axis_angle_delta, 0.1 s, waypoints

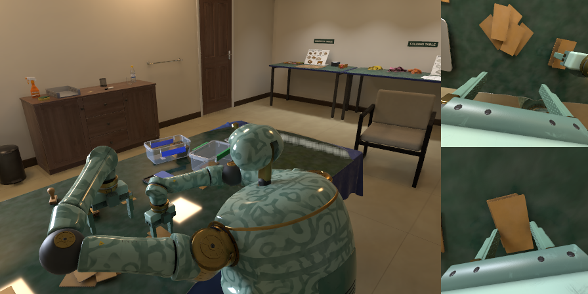R 550 133 34, 1 -1 -100, 7 -100 1, 63. L 480 336 232, 0 0 -100, 0 -100 0, 110. Base. Camera -340 601 800, 70 -61 -38, -66 -75 -1

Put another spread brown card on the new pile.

right position: 0.1 1.0 -1.5; rotation: 0.55 -0.66 -0.52 0.7; gripper: 5.8
left position: 0.1 -0.1 0.0
base: 0.0 -0.1 0.0
